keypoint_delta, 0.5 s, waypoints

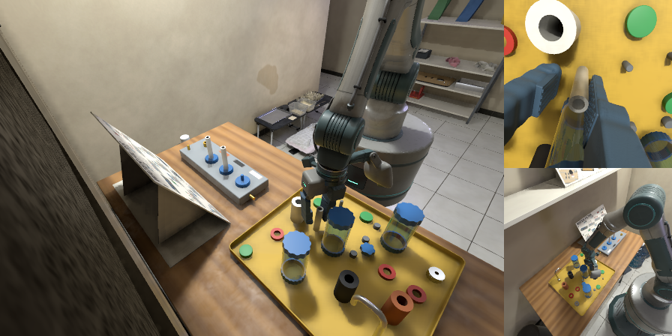R 159 507 416, 0 100 0, 97 0 26, 30. Base. Camera 569, -3 64 77, 100 4 0

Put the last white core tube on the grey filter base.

R500500500529500508471500492 B500500500
